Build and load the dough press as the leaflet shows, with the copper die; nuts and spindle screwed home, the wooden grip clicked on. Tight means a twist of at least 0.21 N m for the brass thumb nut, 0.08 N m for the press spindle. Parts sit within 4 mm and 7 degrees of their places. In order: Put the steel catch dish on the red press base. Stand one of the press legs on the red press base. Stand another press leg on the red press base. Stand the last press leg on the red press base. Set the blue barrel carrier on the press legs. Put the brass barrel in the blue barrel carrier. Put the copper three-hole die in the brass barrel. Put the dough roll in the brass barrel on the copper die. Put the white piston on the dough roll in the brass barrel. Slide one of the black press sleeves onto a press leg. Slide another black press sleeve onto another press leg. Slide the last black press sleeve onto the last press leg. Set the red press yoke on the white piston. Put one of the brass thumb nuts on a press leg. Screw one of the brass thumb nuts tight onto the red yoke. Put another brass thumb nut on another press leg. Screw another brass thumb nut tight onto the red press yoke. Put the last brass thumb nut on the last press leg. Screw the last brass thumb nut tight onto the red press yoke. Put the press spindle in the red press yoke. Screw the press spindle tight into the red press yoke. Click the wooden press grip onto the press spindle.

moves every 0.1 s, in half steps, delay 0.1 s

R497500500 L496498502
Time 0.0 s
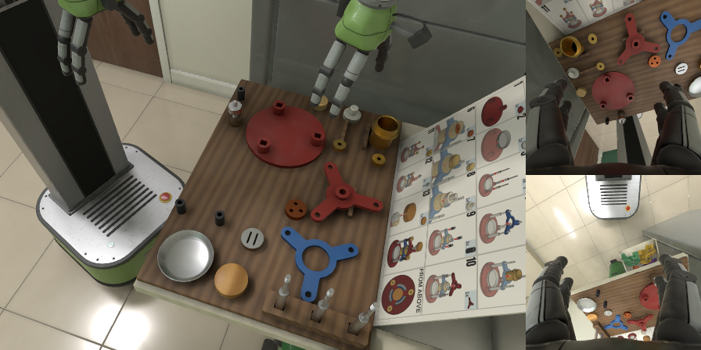C554 R440612394500600500562500578126t518426647i518574647m482574647r482426647e367577395 L543608379500600500438500422126t518574647i518426647m482426647r482574647e484565425

R504506490500498500500t500506500i500494500m500494500r500506500 L483498506
R513514471500492500500t500512500i500489500m500489500r500511500 L461500513
R521522454500488500500i500489500m500489500r500511500 L441504519
R526528442499486499500t500504500i500499500m500499500r500501500 L427504525
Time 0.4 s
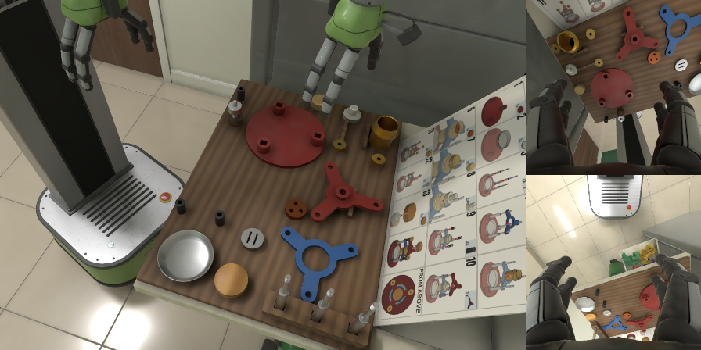C554 R442614390500600500559500581115t518435647i518566647m482566647r482435647e369578394 L538608380500600500438500422126t518574647i518426647m482426647r482574647e482568426

R530532438499484499500t500506502i500487503m500487503r500513503 L420504527
R534534434499482499500t500499500i500497500m500497500r500503500 L412506530
R537538425499482499500t500501499i500498499m500498499r500502499 L402506535
R540542419499480499500t500500499i500504498m500504498r500496498 L395506542
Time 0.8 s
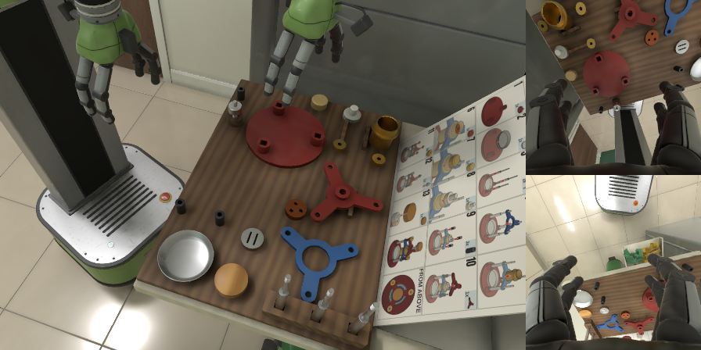C554 R448621377499600500549500587102t518439648i518557648m482557648r482443648e376581392 L522610386501600499438500422126t518574647i518426647m482426647r482574647e470576433

R546546409499478499500t500512501i500484501m500484501r500516501 L386508549
R550550402499476499500t500501500i500500499m500500499r500500499 L378512558
R553552396500474497500i500502499m500502499r500498499 L376518565
R553552396498472496500 L379524571e404502585
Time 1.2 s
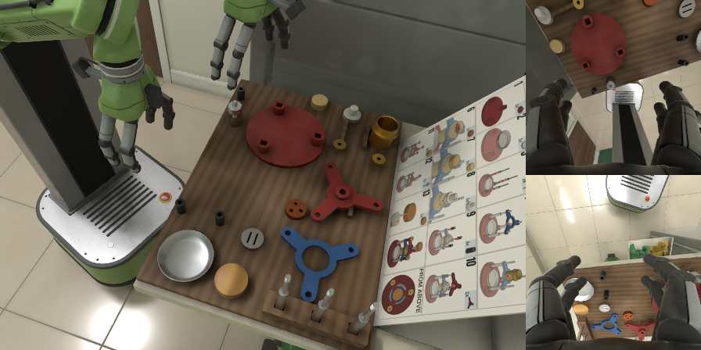C554 R458631357499600501535500594093t518444648i518553648m482553648r482447648e387584386 L499611397501600499438500422126t518574647i518426647m482426647r482574647e451578447

R553550396497474497500e533500473 L387530575e406508590
R553548396497474497500 L390538578
R552546398499474499500 L394548582
R552538403497476497500 L399558579
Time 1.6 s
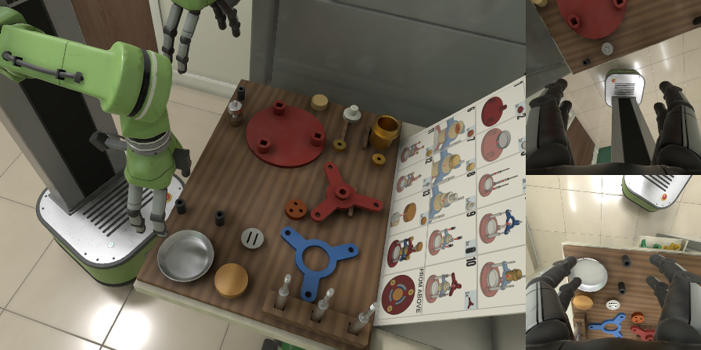C554 R469642336498600501516499599104t518440647i518560646m482560646r482440646e401583375 L476618413501600499438500422126t518574647i518426647m482426647r482574647e431581466

R540530425498482496500 L412578571
R526518448498488496500 L426598565
R512508473497494497500 L444616554
L458626543
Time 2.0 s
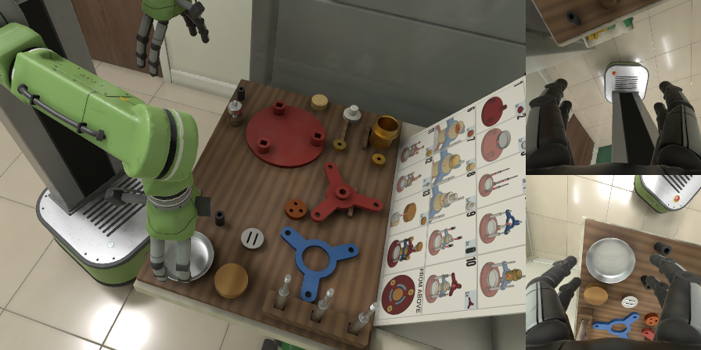C554 R476648321499600502505499600104t518440647i518560646m482560646r482440646e412578363 L460635427500600500438500422126t518574647i518426647m482426647r482574647e416591485

R499498501497498497500 L467630535
L471630534
L473630532
L473632532
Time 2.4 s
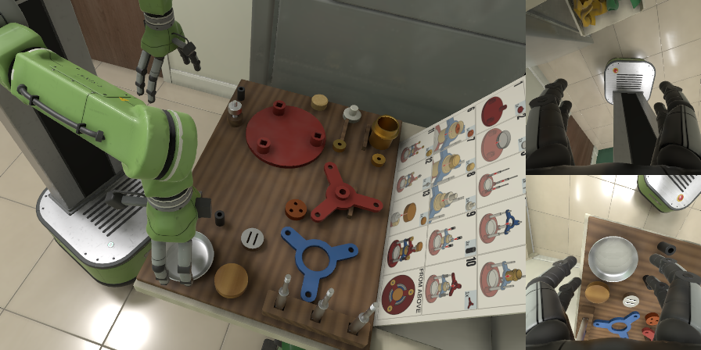C554 R476648321500600500504500600104t518440647i518560646m482560646r482440646e412578363 L453666435500600501438500422126t518574647i518426647m482426647r482574647e407599497

L473632532
L473630532
L474624531
L476614529
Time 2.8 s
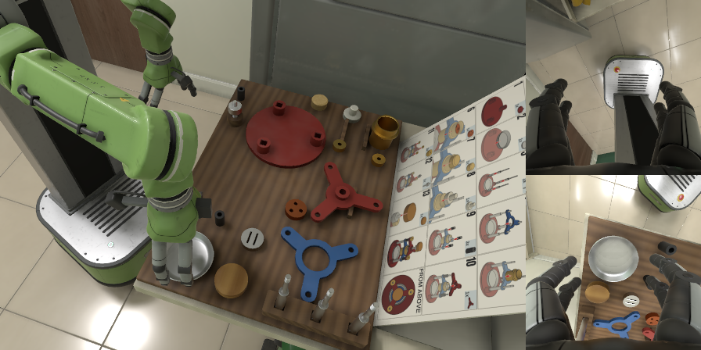C554 R477648321500600500504500600104t518440647i518560646m482560646r482440646e412578363 L448690440499600501438500422126t518574647i518426647m482426647r482574647e406601499

L481588523
L486558517
L493528507
hold
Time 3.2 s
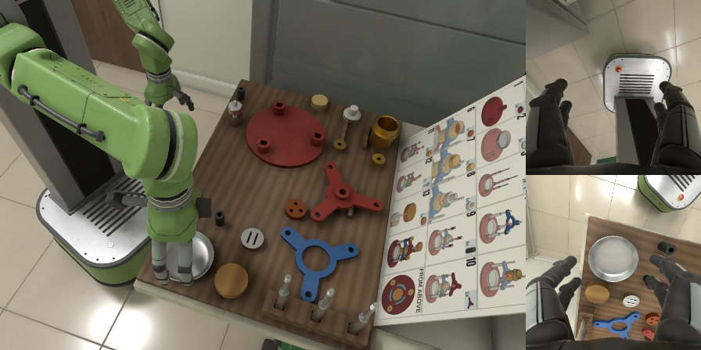C554 R477648321500600500504500600104t518440647i518560646m482560646r482440646e412578363 L445706445500600500438500422126t518574647i518426647m482426647r482574647e407603498

hold
hold
L499500501
hold
R497498503
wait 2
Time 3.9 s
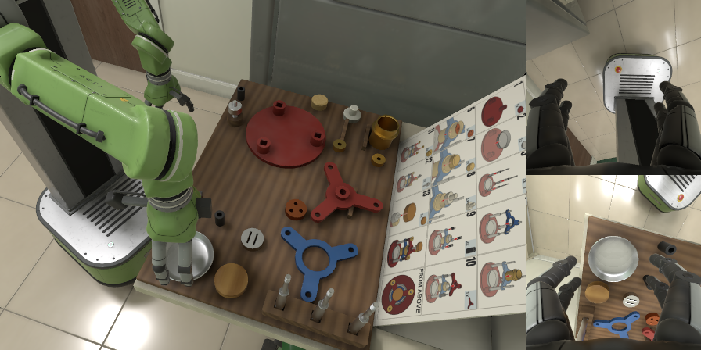C554 R476648321500600500504500600104t518440647i518560646m482560646r482440646e412578363 L445707445500600500438500422126t518574647i518426647m482426647r482574647e407603498

hold
R499522499
R500544500
R499550501
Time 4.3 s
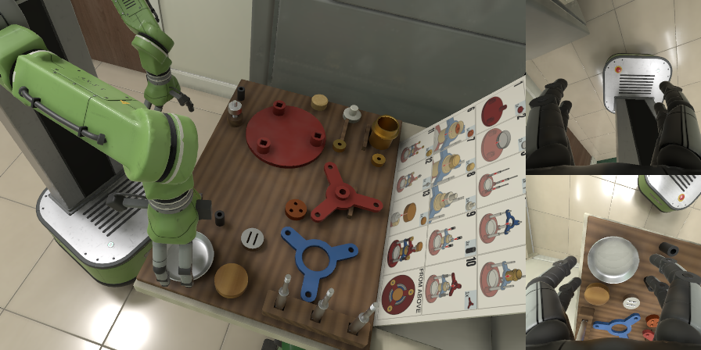C554 R476651321500600500504500600104t518440647i518560646m482560646r482440646e412578363 L445707445500600500438500422126t518574647i518426647m482426647r482574647e407603498

R500538500
R497522500
hold
hold
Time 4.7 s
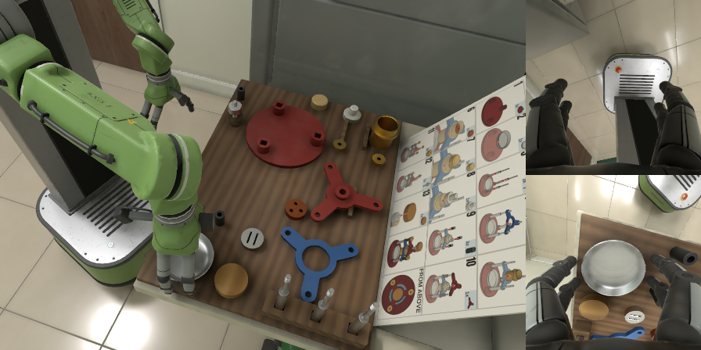C554 R477658321500600500504500600104t518440647i518560646m482560646r482440646e413580362 L445707445500600500438500422126t518574647i518426647m482426647r482574647e407603498

hold
Rt500504500i500497500m500497500r500503500
Rt500510500i500491500m500491500r500509500
Rt500512500i500488500m500488500r500512500
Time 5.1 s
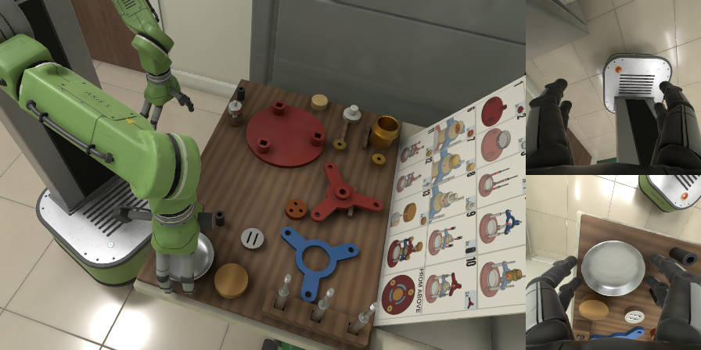C554 R476658321500600500504500600101t518442647i518559646m482559646r482441646e413580362 L445707445500600500438500422126t518574647i518426647m482426647r482574647e407603498

Rt500509500i500487500m500487500r500512500
Rt500505500i500494500m500495500r500505500
Rt500494500
R499498501t500499500i500491500m500490500r500510500
Rt500505501i500484500m500483500r500517500
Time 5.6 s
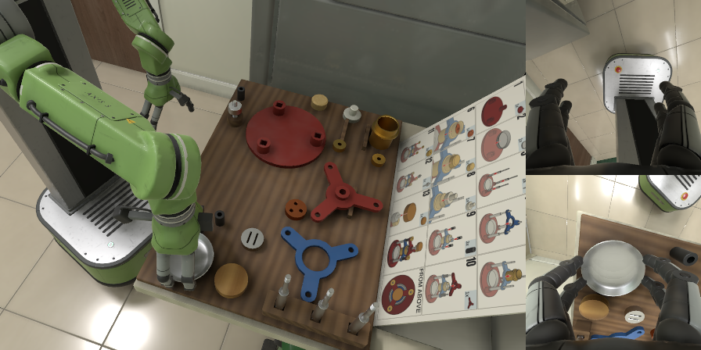C554 R477658321500600500504500600084t518449647i518549646m482551646r482449646e413580362 L445707445500600500438500422126t518574647i518426647m482426647r482574647e407603498

R499494501t500509500i500481499m500481499r500521499
R497472503i500483499
R493444504
R479412516500494500500
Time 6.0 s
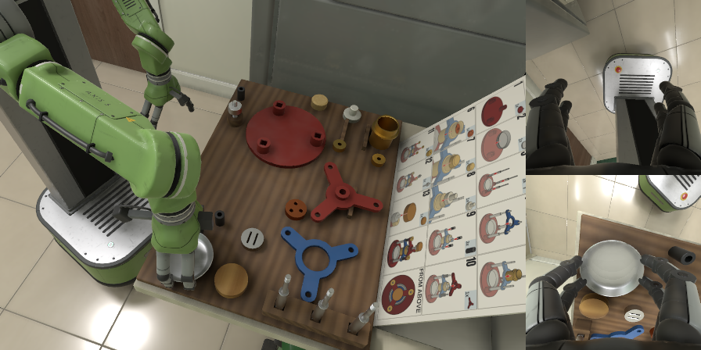C554 R477656321500600500504500600081t519449647i518546647m482547646r482449646e413580363 L445707445500600500438500422126t518574647i518426647m482426647r482574647e407603498

R460396531500486500500
R437410550501476501500
R417440565500470503500
R408486573500468503500
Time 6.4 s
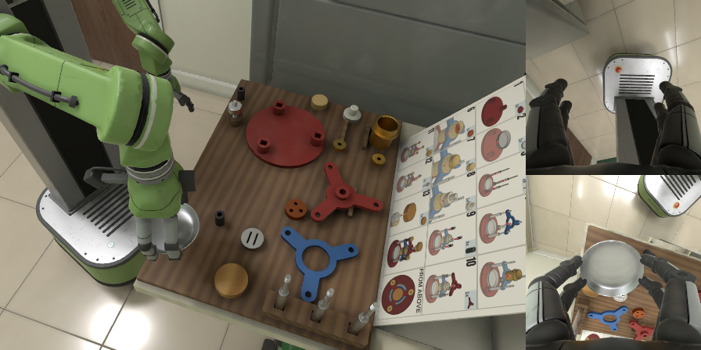C554 R469637327501600499494501600081t519449647i518546647m482547646r482449646e404580369 L445707445500600500438500422126t518574647i518426647m482426647r482574647e407603498

R410522570503468503500e414520557 Le501502499
R433542552503474503500
R459542533502484504500
R481528515
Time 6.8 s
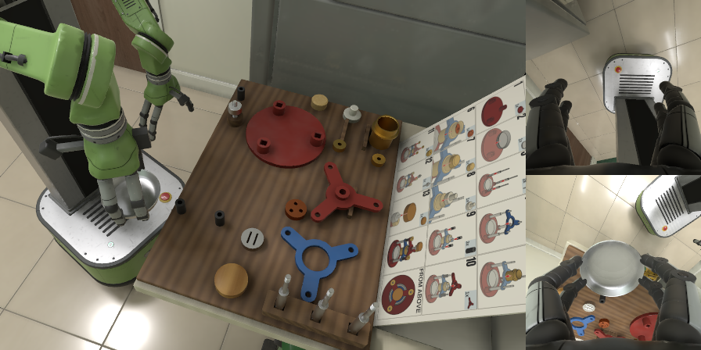C554 R453639340501600500474501596081t519449647i518546647m482547646r482449646e387584381 L445706445500600500438500422126t518574647i518426647m482426647r482574647e407603498

R493512504501498501500
hold
hold
hold
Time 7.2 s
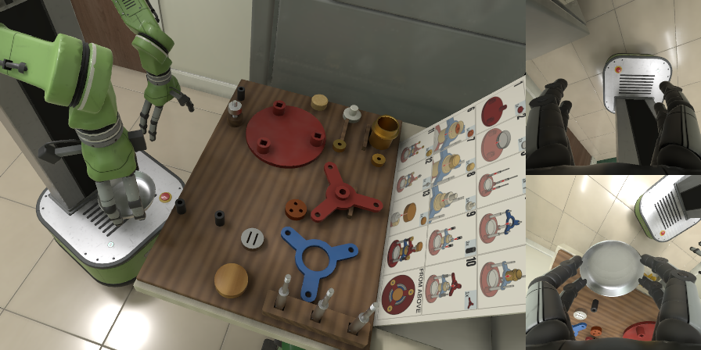C554 R451642342500600500471500596081t519449647i518546647m482547646r482449646e385586382 L445707445500600500438500422126t518574647i518426647m482426647r482574647e407603498

B502499506
B505497515
B508494527
B511491538
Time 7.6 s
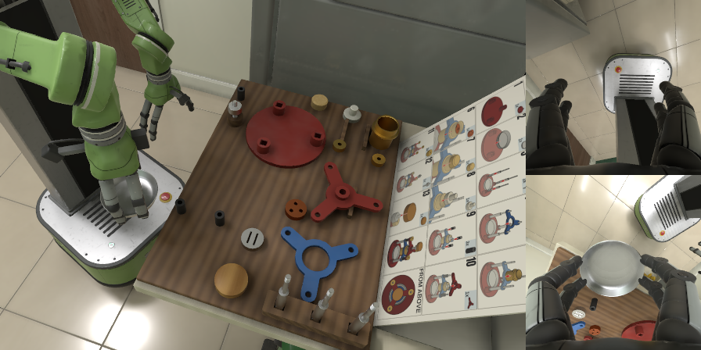C554 R453642343500600500468500595081t519449647i518546647m482547646r482449646e388586380 L445707446500600500440500420126t518574647i518426647m482426647r482574647e405603497

B515489549
B518487558
B521486566
B523485573
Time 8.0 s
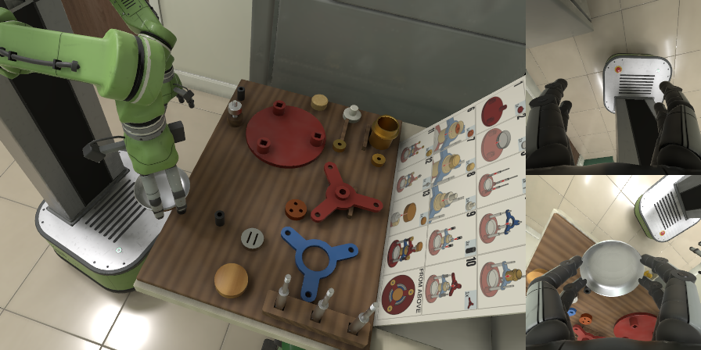C554 R467642346500600500457500590081t519449647i518546647m482547646r482449646e397586376 L446707447500600500450500413126t518574647i518426647m482426647r482574647e401603494

B525484578
B525483581
B526483583
B526483583
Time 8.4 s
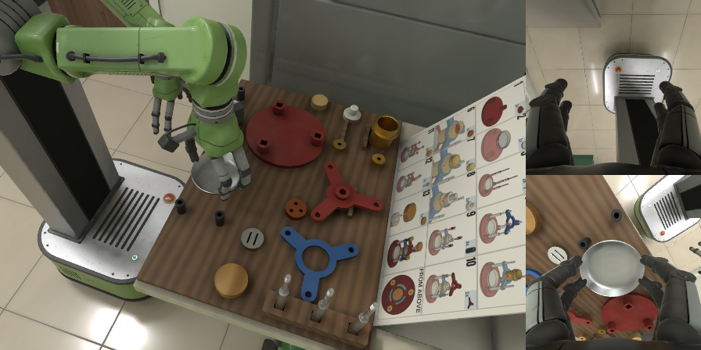C554 R491642357500600500438500578081t519449647i518546647m482547646r482449646e416586370 L449707451500600500471500404126t518574647i518426647m482426647r482574647e394603486

B526484581
B525484578
B523485573
B521486567
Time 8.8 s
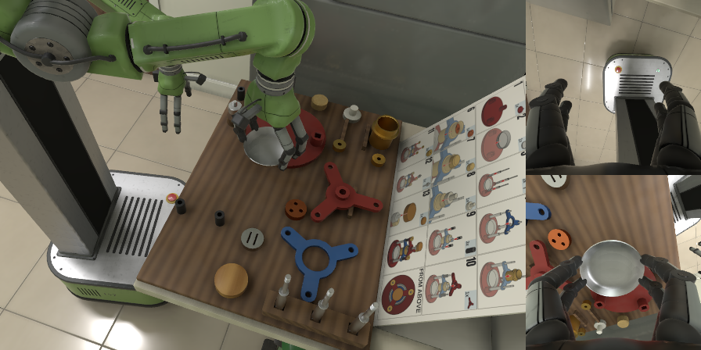C554 R513642373500600500421500562081t519449647i518546647m482547646r482449646e437586369 L450707455500600500493500400126t518574647i518426647m482426647r482574647e389603477

B518488559
B515489550
B512491540
B509494529
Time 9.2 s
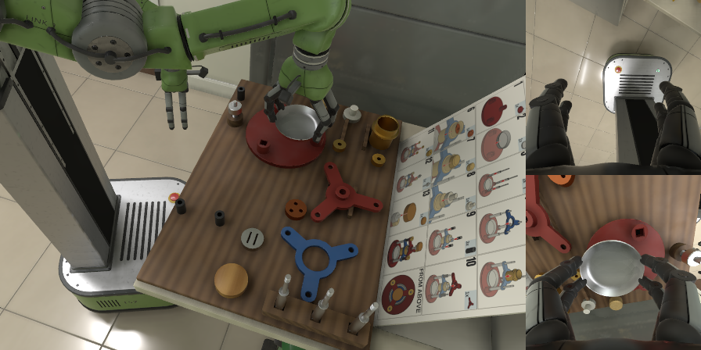C554 R527642389500600500412500547081t519449647i518546647m482547646r482449646e452586371 L451707458500600500511500401126t518574647i518426647m482426647r482574647e386603469

B505496518
hold
hold
hold
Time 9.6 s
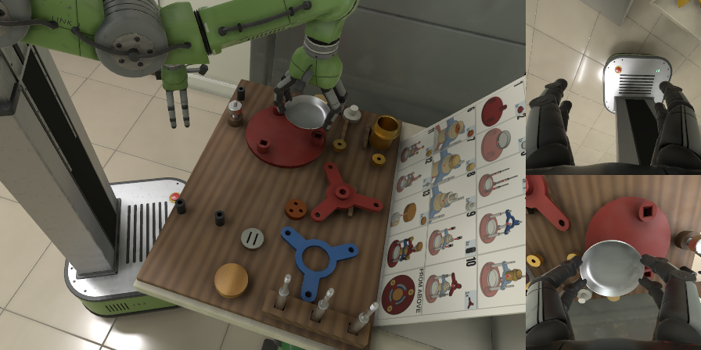C554 R531642395500600500409500542081t519449647i518546647m482547646r482449646e457586373 L451707459500600500517500401126t518574647i518426647m482426647r482574647e386603467

R497498500
hold
hold
R481508496500492500500
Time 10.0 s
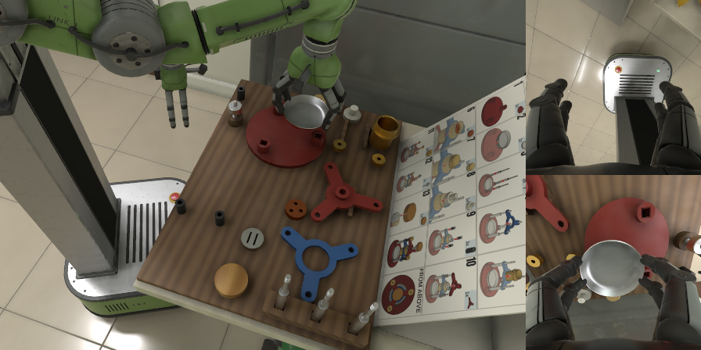C554 R531642395500600500409500542081t519449647i518546647m482547646r482449646e457586373 L450707459500600500517500401126t518574647i518426647m482426647r482574647e386603467

R463514496500484500500
R455518496500482500500
R460514496499484499500
R476508497500490500500
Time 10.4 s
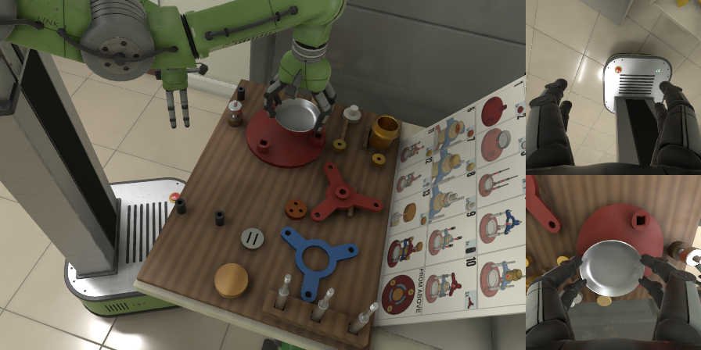C554 R525645395500600500406500534081t519449647i518546647m482547646r482449646e452587371 L451707459500600500517500401126t518574647i518426647m482426647r482574647e386603467

R491502497500496500500
hold
hold
hold
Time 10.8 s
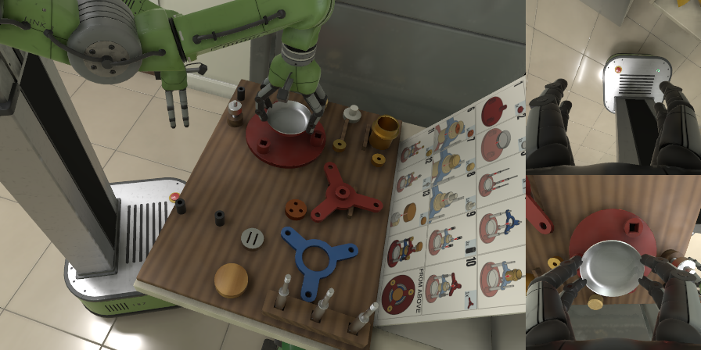C554 R522646394500600500405500530081t519449647i518546647m482547646r482449646e449588371 L450707459500600500517500401126t518574647i518426647m482426647r482574647e386603467

hold
R496518502
R496538502
R496546502
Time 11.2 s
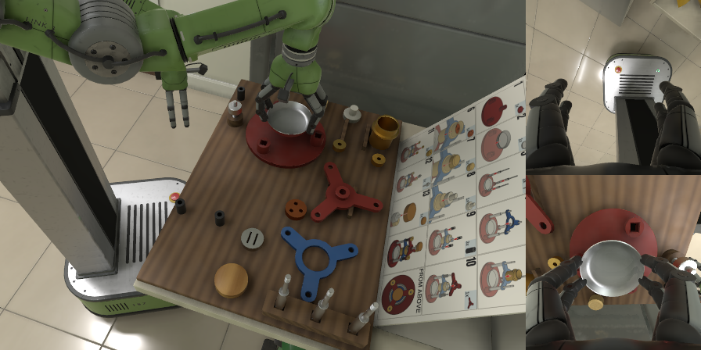C554 R522647394500600500405500530081t519449647i518546647m482547646r482449646e449588371 L451707459500600500517500401126t518574647i518426647m482426647r482574647e386603467

R499538499
R499522499
hold
hold
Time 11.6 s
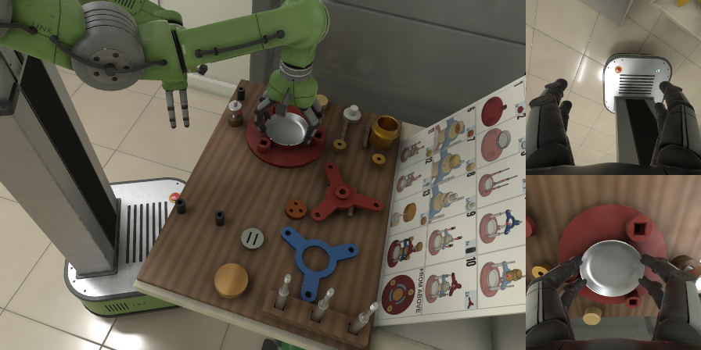C554 R522655394500600500405500530081t519449647i518546647m482547646r482449646e449591371 L451707459500600500517500401126t518574647i518426647m482426647r482574647e386603467

Rt500506501i500488500m500488500r500516500
Rt500502500i500496500m500496500r500506500
Rt500499500i500501500m500501500r500499500
Rt500499500i500501500m500501500r500499500
Rt500498500i500502500m500502500r500499500
R499496499t500498500i500502500m500502500r500498500
R499482499t500495500i500508500m500507500r500495500
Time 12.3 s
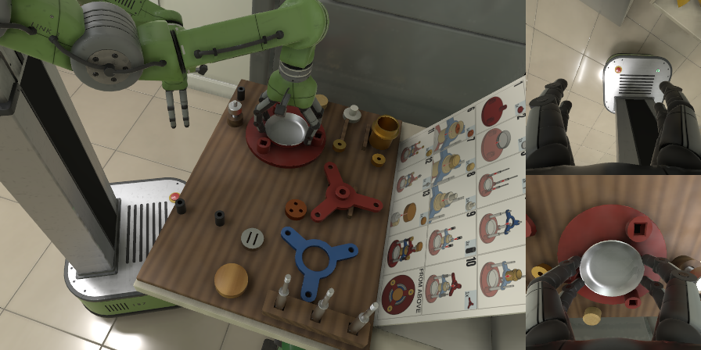C554 R522655394500600500405500530085t519447647i518548647m482549646r482447646e449591371 L451707459500600500517500401126t518574647i518426647m482426647r482574647e386603467

R500468500t500496500
R500474500t500499500r500498500
R497490500
Rr500501500
